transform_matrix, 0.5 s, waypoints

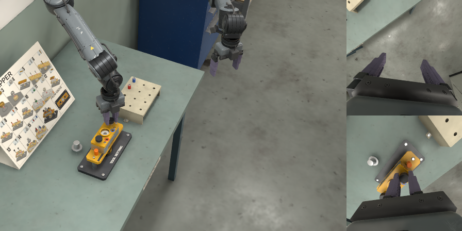R 436 -424 146, 0 0 -100, -4 100 0, 24. L 489 29 293, 0 0 -100, 0 100 0, 94. Base. Camera 1588 -898 1461, -58 38 -72, 47 88 8
right matrix: -0.999 -0.045 -0.002 0.436 -0.045 0.999 0.002 -0.424 0.002 0.002 -1.000 0.146; gripper: 0.024
left matrix: -1.000 0.000 0.000 0.489 0.000 1.000 0.000 0.029 0.000 0.000 -1.000 0.293; gripper: 0.094
base: 0.000 0.000 0.000

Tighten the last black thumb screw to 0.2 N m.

right matrix: -0.999 -0.037 -0.005 0.437 -0.037 0.999 0.000 -0.424 0.005 0.000 -1.000 0.146; gripper: 0.039
left matrix: -1.000 0.000 0.000 0.490 0.000 1.000 0.000 0.029 0.000 0.000 -1.000 0.293
